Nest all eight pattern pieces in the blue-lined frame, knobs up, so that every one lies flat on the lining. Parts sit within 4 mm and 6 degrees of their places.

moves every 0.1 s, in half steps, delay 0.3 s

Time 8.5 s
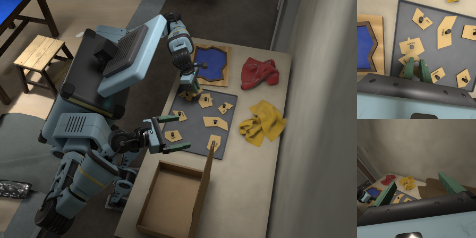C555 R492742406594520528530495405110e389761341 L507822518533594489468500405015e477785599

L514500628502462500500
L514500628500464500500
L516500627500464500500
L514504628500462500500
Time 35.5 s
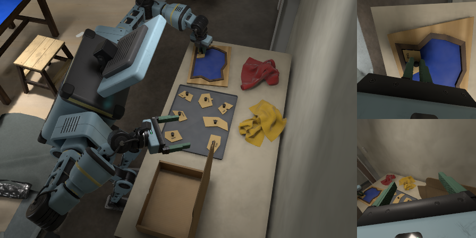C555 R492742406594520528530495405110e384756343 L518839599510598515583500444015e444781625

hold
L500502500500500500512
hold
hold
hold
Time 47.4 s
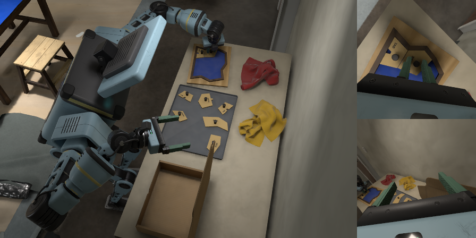C555 R492742406594520528530495405110e384756343 L530840600496595531599499516027e462783614

L487444475500510500500
L474444449498520502500
L461464424498536502500e488484509
L452488406500550500500e488490509
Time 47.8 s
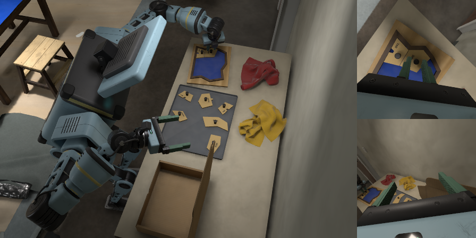C555 R492742406594520528530495405110e384756343 L530834599496595531599499515027e462781614

L447500398500558500500e494496504
L449502394498560502500
L449502392498558502500
L447504392498558502500
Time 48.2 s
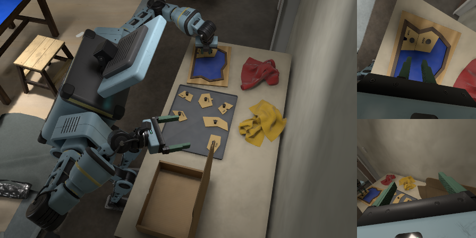C555 R492742406594520528530495405110e384756343 L521827581505595530599499485027e460778616

L447502392498560502500
L447502392498560502500e535496472
L445504392498558502500e542494462
L447504392498556502500e550498450
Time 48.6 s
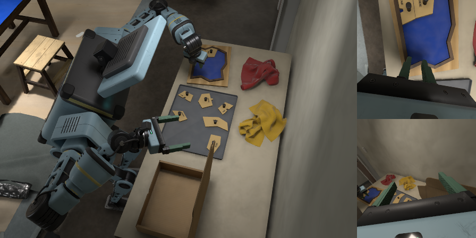C555 R492742406594520528530495405110e384756343 L509827558517596524583500444027e463779614

L454510402498548502500e550504448
L462518418500536502500e548508444
L475528445500520500500e532514461
L489530468498508500500
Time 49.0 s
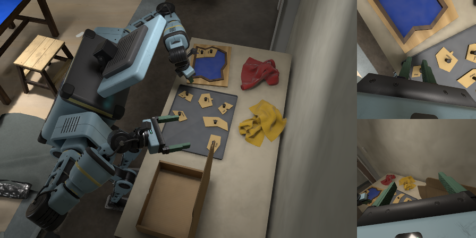C555 R492742406594520528530495405110e384755343 L497828535524596514551500414027e472778605

L497520486
hold
L500500500500500500500
L500500502
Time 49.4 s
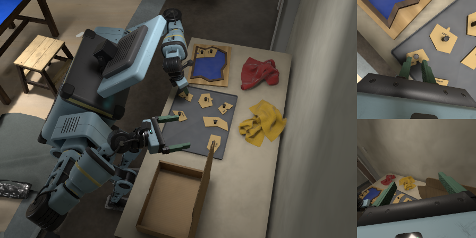C555 R492742406594520528530495405110e384755343 L492834524526596510539500408027e479781596

L502504502500500500497
L506518508500500500496
L513532513500500500497
L515536511
L510530506500500500497
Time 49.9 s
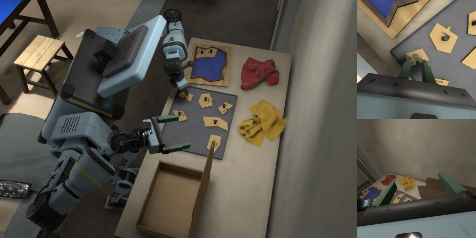C555 R492742406594520528530495405110e384756343 L493834524526596510539500408024e480781596

L504518504
L502506502500500500497
L500500500
L500500500500500500497
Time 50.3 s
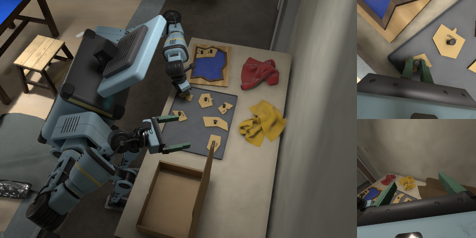C555 R492742406594520529530495405110e384756343 L495841526525596510539500408018e478785598

hold
L500496500
L498476498
L500452500500502500500
L507434512500518500500e487460521
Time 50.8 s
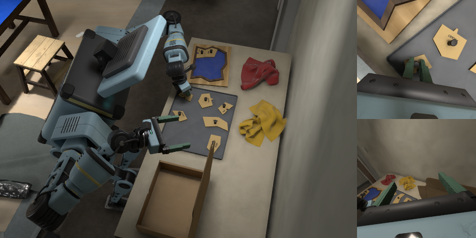C555 R492742406594520528530495405110e384756343 L495842526525596510539500408015e478786598

L513430527500536500500
L520448549498550500500
L529472567498558500500
L533490575500562500500
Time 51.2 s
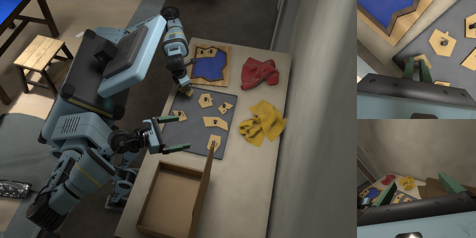C555 R492742406594520529530496405110e384756343 L496831528527596508530500405015e477781600

L533500577500562500500
L533508577500562500500
L531512575500562498500
L529518569500558498500
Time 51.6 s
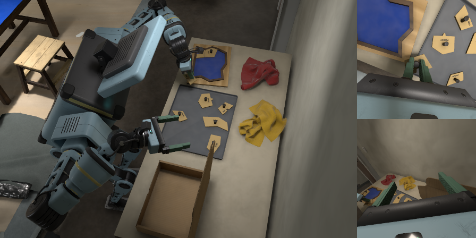C555 R492742406594520529530495405110e384756343 L503825542527596496487500401015e461778615

L525524561500550500500
L520526547500534500500
L514524533500518498500
L507516520
